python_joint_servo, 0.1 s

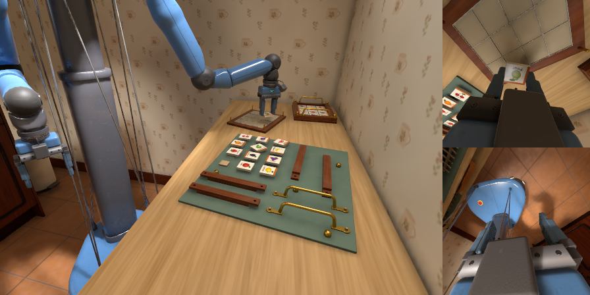R joints -4 -47 136 0 -90 4, 159 -210 836, 0 0 -100, 0 -100 0, 94. L joints 73 20 84 0 -105 85, 222 670 868, 0 -1 -100, 38 93 -1, 47. Torso joints 711. Base. Camera 945 -206 1233, -69 57 -44, 63 77 0
right.servo_j([-0.067, -0.813, 2.379, 0.001, -1.565, 0.067])
right.gripper.move(0.094)
left.servo_j([1.268, 0.354, 1.472, 0.000, -1.833, 1.486])
left.gripper.move(0.047)
torso.move(0.711)
base.move(0.000, 0.000, 0.000)

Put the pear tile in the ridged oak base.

right.servo_j([-0.068, -0.814, 2.378, 0.000, -1.565, 0.068])
left.servo_j([1.335, 0.490, 1.248, -0.004, -1.739, 1.785])
left.gripper.move(0.045)
